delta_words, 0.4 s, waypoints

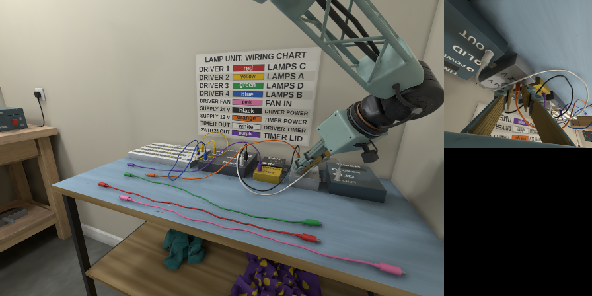R 267 247 625, -26 71 65, -93 0 -38, 23. Camera 1155, 0 29 96, 100 0 0

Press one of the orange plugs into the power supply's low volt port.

R right 9 up 37 near 25 tipaway 0 open 1
